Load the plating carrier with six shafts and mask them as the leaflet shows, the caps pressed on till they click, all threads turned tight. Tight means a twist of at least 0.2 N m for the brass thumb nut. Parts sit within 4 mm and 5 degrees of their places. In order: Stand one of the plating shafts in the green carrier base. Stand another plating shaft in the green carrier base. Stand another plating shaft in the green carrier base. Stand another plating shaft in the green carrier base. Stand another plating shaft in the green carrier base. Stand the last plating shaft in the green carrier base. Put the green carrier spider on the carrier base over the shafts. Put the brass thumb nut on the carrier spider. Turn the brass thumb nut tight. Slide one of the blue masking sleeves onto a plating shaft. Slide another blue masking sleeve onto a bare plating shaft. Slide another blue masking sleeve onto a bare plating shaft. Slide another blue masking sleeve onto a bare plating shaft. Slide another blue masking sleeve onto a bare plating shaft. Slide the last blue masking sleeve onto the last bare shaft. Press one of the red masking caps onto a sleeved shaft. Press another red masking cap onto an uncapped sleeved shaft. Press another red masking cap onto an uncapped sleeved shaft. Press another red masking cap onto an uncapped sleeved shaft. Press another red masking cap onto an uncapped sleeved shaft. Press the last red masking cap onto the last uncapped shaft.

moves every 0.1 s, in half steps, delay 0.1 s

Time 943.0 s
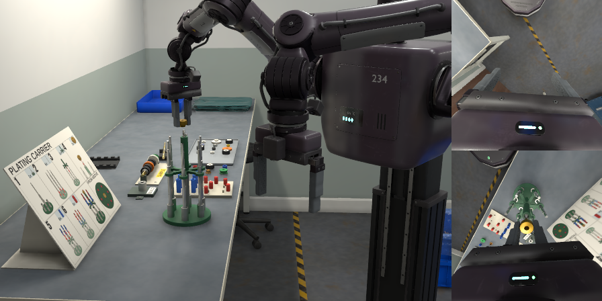C516 R469593632500600500421500439026e504503568 L528588471500600500570500429110e602506468

R505520498
R504518500
R503512499
R503506499
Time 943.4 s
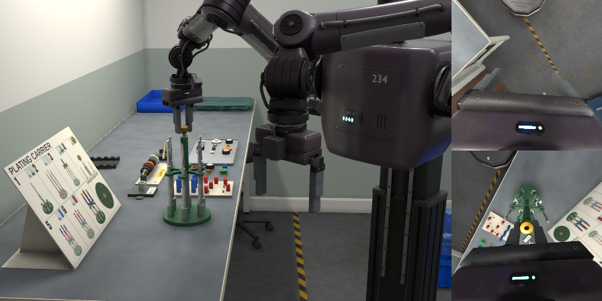C516 R469597631500600500421500439026e502505568 L527588471500600500570500429110e602506468

R504502500
hold
hold
R503500499500544500500e507488504
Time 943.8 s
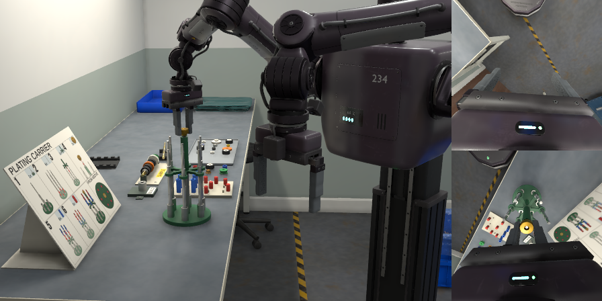C516 R469598631500600500421500439026e502505568 L528588471500600500570500429110e602506468

R503500499500590500500
R503500499500606500500
R503500499500608500500e515476514
R503500499500608500500
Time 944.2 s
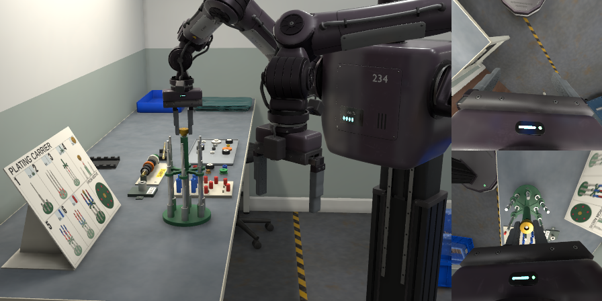C516 R469598631501600500400501508026e505500571 L528588471500600500570500429110e602506468

R502500501500608500500
R502500501500608500500e518476518
R500500500500608500500
R500500500500608500500
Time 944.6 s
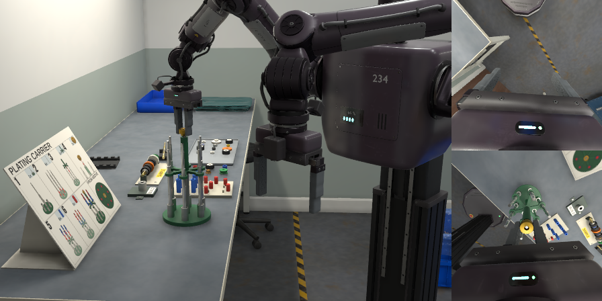C516 R469598631501600500438500579026e509495575 L528588471500600500570500429110e602506468

R500500500500606500500e517476520
R500500500500606500500
R500500500500608500500
R499500502500608500500e519480523
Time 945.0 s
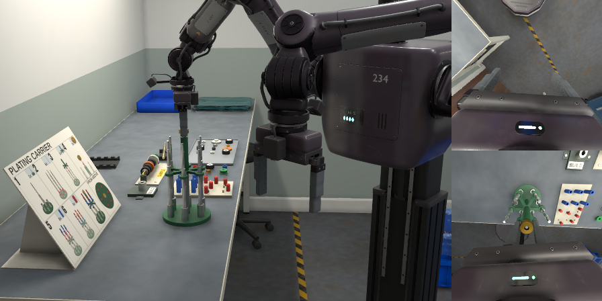C516 R470598631501600500515500599026e512490579 L528588471500600500570500429110e602506468

R501500503501608503500
R501500503501608503500
R501500503500608500500e517480529
R501500503500608500500
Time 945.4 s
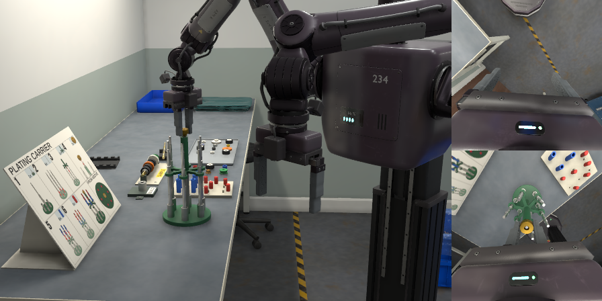C516 R469598631500600500582500557026e517486585 L528588471500600500570500429110e602506468

R501500503500608500500e510490516
R501500503500606500500e503496508
R501500503500608500500e499500502
R501500503500608500500e499500502
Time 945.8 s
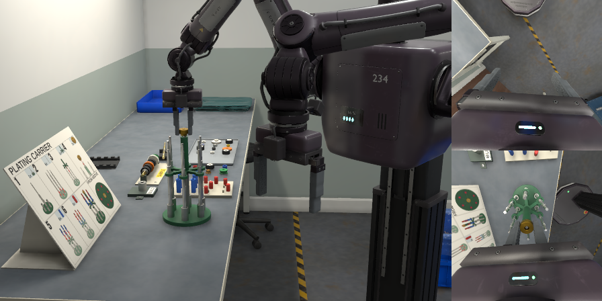C516 R469598631500600500598500479026e519484587 L528588471500600500570500429110e602506468

R503500504500600500510e495504493
R504500502500562500500
hold
hold
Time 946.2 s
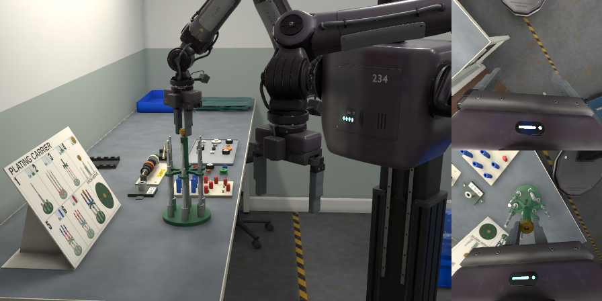C516 R469598631500600500577500436032e518484587 L528588471500600500570500429110e602506468

R504500502500500500500
hold
R503498499502492501500
R503498499502454501500
